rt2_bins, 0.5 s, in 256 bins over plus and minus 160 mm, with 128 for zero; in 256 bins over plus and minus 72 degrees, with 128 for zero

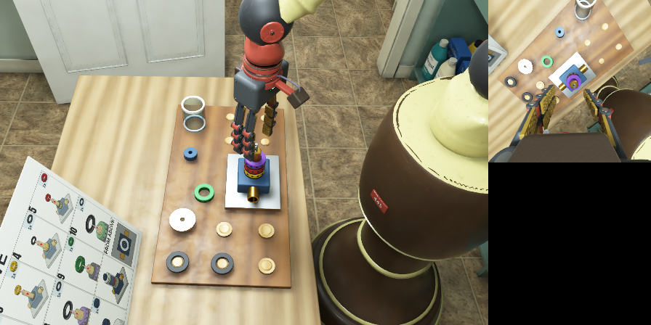R 497 -118 195, 0 0 -100, -91 -42 0, 61. Camera 777 374 864, -28 -53 -80, -91 42 4

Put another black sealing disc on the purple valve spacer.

0 190 194 128 128 128 128 136
